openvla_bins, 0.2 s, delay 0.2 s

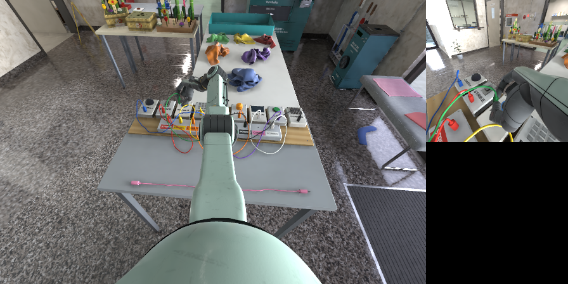R -171 -209 931, -54 70 48, -42 -71 56, 0, tips 22 41 129, 28 68 132, 8 54 76, -14 52 67. Base. Camera 678, 0 -63 -77

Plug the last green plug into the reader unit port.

131 139 122 128 128 128 0 127 123 131 127 132 131 128 129 127 128 128 128 128 128 128
